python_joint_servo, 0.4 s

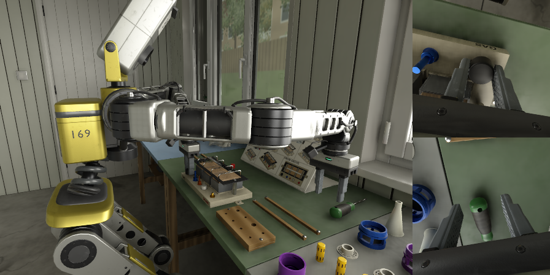R joints 90 43 -95 61 92 -85 8, 562 -340 83, 0 0 -100, -17 98 0, 53. L joints 98 33 -114 131 -98 71 -80, 291 99 38, 0 0 -100, -3 100 0, 31. Torso joints 302. Base. Camera -6 -779 398, 38 89 -23, 92 -39 -1
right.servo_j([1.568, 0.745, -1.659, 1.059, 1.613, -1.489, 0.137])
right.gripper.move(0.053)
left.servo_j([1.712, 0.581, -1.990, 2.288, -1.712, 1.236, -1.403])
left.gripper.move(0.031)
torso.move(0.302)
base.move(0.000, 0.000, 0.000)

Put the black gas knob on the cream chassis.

right.servo_j([1.567, 0.746, -1.659, 1.059, 1.613, -1.489, 0.137])
left.servo_j([1.718, 0.583, -1.985, 2.291, -1.703, 1.240, -1.405])
left.gripper.move(0.046)
